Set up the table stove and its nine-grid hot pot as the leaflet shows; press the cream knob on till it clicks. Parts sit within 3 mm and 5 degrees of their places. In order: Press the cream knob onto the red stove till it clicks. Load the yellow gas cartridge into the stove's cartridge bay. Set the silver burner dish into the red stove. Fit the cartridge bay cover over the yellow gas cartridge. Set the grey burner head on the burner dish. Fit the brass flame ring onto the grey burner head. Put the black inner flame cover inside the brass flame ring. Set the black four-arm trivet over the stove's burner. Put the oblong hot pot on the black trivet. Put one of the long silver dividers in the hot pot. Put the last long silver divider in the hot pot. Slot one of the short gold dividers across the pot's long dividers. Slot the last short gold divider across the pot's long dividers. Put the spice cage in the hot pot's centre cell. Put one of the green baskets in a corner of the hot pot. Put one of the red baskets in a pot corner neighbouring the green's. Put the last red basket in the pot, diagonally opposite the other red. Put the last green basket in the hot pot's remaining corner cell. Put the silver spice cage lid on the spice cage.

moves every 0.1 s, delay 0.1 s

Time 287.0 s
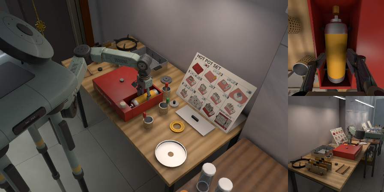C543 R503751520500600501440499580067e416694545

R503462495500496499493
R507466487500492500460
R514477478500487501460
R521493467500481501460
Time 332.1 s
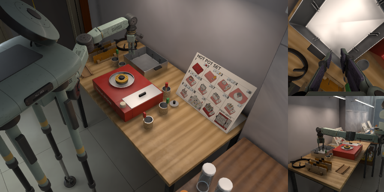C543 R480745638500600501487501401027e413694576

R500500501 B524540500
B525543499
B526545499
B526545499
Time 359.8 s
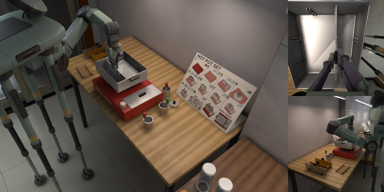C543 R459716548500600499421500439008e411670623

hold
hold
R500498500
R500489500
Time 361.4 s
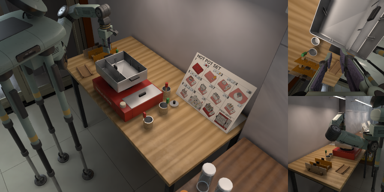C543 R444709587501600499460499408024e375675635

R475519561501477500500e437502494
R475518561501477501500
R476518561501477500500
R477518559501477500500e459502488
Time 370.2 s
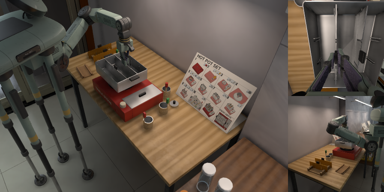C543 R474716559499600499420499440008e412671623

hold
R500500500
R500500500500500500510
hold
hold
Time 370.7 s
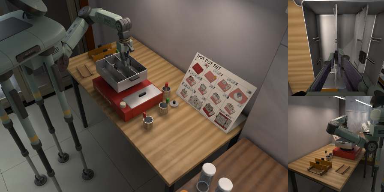C543 R474716559499600500420499440010e412671623

hold
R500498500
R500489500
R500478500
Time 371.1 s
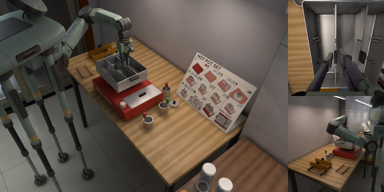C543 R474716559499600500420499440018e412671623

R498468503500498500500
R496464508500496500506
R491471517500491500500
R486482527500486500500
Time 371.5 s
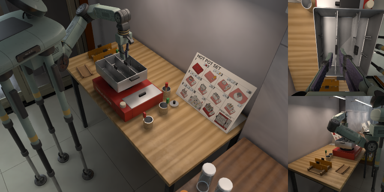C543 R473703561499600499423499437021e410666621

R479498539500480500500
R475510548500475500500
R472518553500472500500
R472520554500471501500
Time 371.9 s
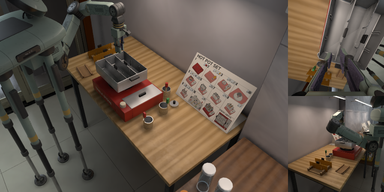C543 R464703578500600499445499417024e395666627

R471522556501470501500
R471523555501471501500
R471525554500472500500
R472525554500472500500
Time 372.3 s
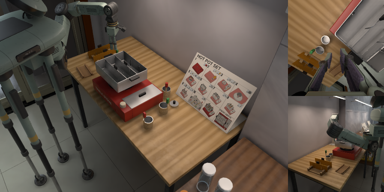C543 R452712600500600499483499401024e373670633

R472525553500472500500
R471525554501471501500
R472525553501472501500
R472526553501472500500e466514497
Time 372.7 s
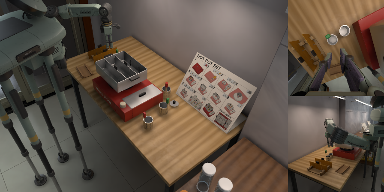C543 R441723622500600499524499403024e354675634

R474529550501473500500
R476530546501476500500
R482529534500482500500
R489524521501489500500
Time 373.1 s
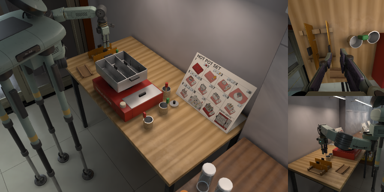C543 R430734642500600499556499417024e342681632

R496515509
R499506502501499500500
R500501500
hold
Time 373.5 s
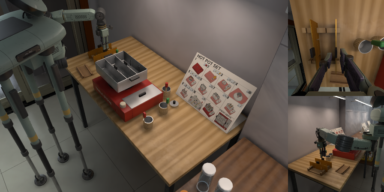C543 R428740645500600500562499421024e339684632

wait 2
R501510499
R501520499500499501500
R500523500
R500517500500500500500
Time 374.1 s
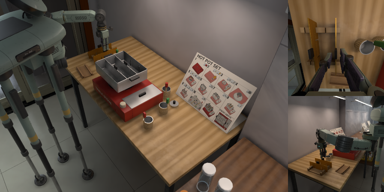C543 R429744645500600500562500422024e339685633

R500509500
R500504500
hold
R500500500500500500476
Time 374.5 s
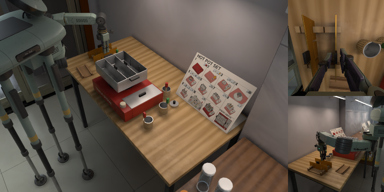C543 R429748645500600500562500422024e339688634

hold
hold
hold
hold
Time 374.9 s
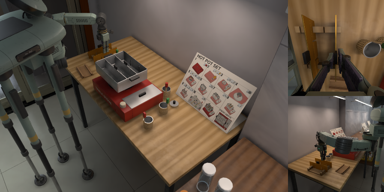C543 R429749645500600500562500422009e339688634

hold
hold
hold
R500489500
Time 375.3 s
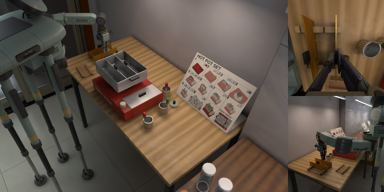C543 R429749645500600500562500422008e339688634

R500477500
R500463499
R501456495
R506448488
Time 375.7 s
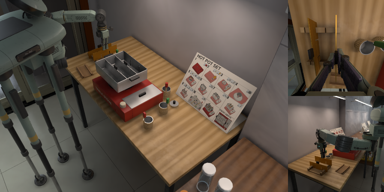C543 R429740645500600500562500422008e339684632

R510445479
R515449467
R519455458
R523463449e527487502
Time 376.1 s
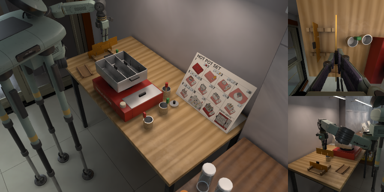C543 R432719637500600500562500422008e343672630

R525469446e532493505
R525474445e534488501
R525474444e539489501
R524474444500501500500e542490500
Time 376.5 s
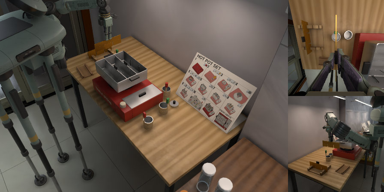C543 R442705616500600500562500422008e356666630

R525474443e549494500
R526476444e549489494
R526478443e554493492
R526482443e556495489
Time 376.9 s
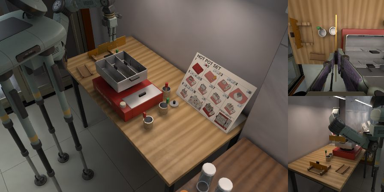C543 R452695592500600501561501421008e375662629

R527486440499501500500e559497485
R527493441e556496480
R527498439e557500477
R525506442e551501475
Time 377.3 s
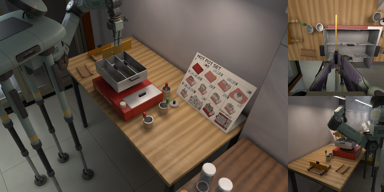C543 R463689568499600500561501421008e398660622

R523512448e549510477
R517516462e537512484
R512517477
R505512491
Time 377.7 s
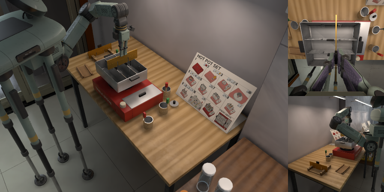C543 R472693547499600500561501421008e418662613

R501506497
hold
hold
hold
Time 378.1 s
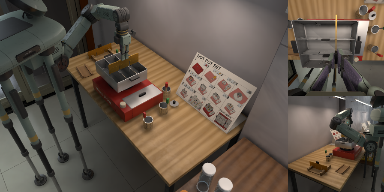C543 R473696545500600500561500421008e420663612

R501505501500501499500
R501511501
R500514501
R499514500
R500513500
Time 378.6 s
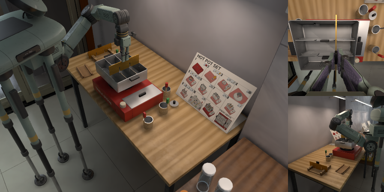C543 R473700545500600500560500420008e420665613

R500512500
R500510500
R500509500
hold
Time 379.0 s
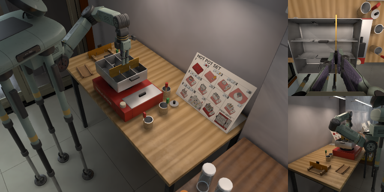C543 R473705545500600500560500420008e420667615

hold
hold
R499508500499500500500
R499517500
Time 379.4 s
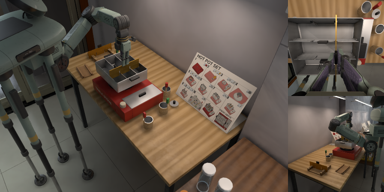C543 R473706545500600500560499420008e420667615

R499522500
R500520499e503511504
R500514500
R500510500
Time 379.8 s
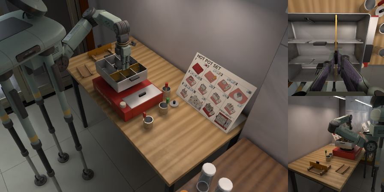C543 R473714545500600499560499420008e420671617

hold
hold
hold
R500500500500500500510
hold
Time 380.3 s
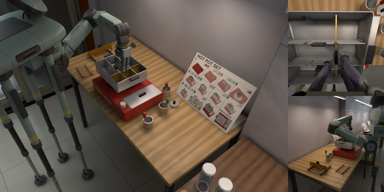C543 R473716545500600499560499420008e421672617

hold
hold
hold
hold
